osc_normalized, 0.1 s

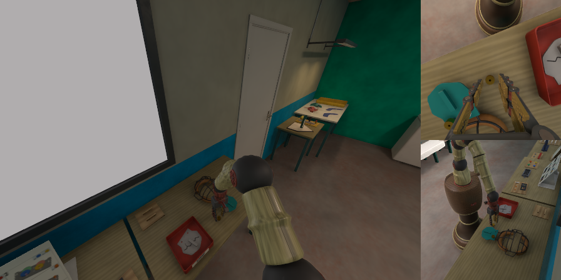R 564 -12 889, -1 0 -100, -20 98 1, 40. Base. Camera 66 170 1770, 83 -21 -51, -24 -97 0

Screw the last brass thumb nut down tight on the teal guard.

[0.005, -0.005, -0.021, 0.000, 0.000, 0.000, 0.39, 0.000, 0.000, 0.000]
